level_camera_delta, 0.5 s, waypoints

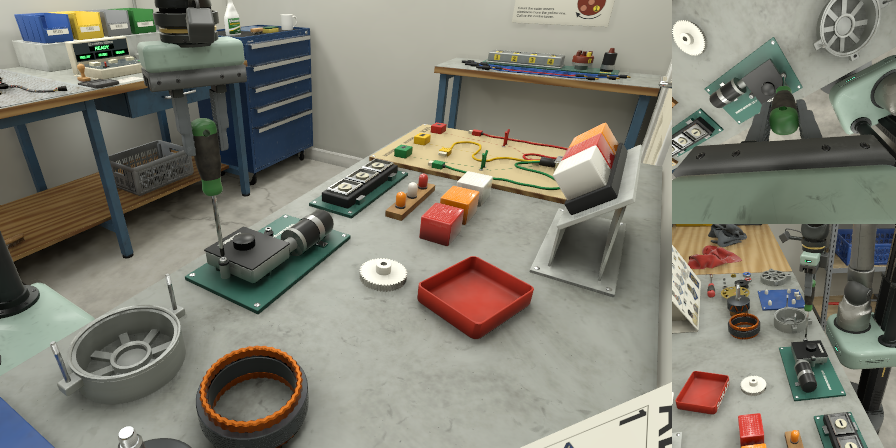R -167 184 550, 0 100 0, -87 0 -50, 31. Base. Camera 415, 0 48 88, 100 0 0

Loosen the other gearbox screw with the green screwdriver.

R498500501500629501491 B500500500
